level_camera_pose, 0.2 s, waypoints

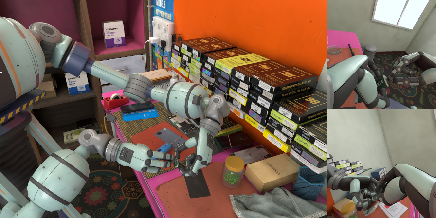R 9 477 487, 82 50 26, 48 -38 -79, 0, tips 16 38 124, 25 54 125, 6 49 124, -10 43 56. L 37 509 495, -76 65 -9, -23 -14 96, 18, tips 17 -24 107, 17 -69 108, 6 -44 64, -10 -42 57. Camera 671, 0 53 85, 100 0 0
R502619372582550526548462421000t500500500i500500500m500500500r500500500 L509627374424565491477486596018t500500500i500500500m500500500r500500500

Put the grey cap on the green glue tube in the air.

R502619372582550526548462421020t499489500i500514499m500519501r500499505 L509627374424565491477487596003t498494498i501508497m500499498r500499498
